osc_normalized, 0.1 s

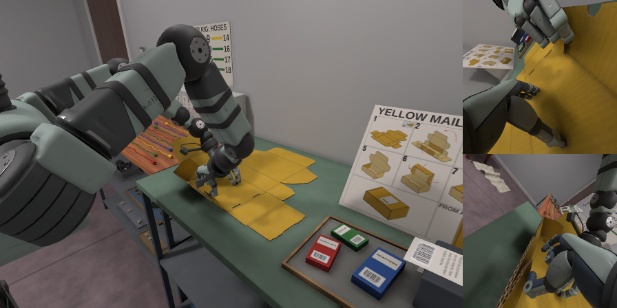R 446 4 892, 3 17 -99, 12 98 17, 29, tips 12 11 90, 13 69 92, 5 37 63, -8 34 55. L 556 57 862, 5 -3 -100, -18 98 -4, 81, tips 13 14 101, 17 -89 104, 4 -91 105, -10 -90 102. Base. Camera 79 -575 1317, 58 70 -41, 75 -66 -6

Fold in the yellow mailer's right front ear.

[0.000, 0.000, 0.000, 0.000, 0.000, 0.000, 0.25, 0.000, 0.000, 0.000, 0.000, 0.000, 0.000, 0.000, 0.000, 0.000, 0.000, 0.000, 0.000, 0.000, 0.000, 0.000, 0.000, 0.000, 0.000, -0.89, -0.005, -0.004, 0.006, 0.000, 0.000, 0.000, 0.000, 0.000, 0.000, 0.000, 0.000, 0.000, 0.000, 0.000, 0.000]
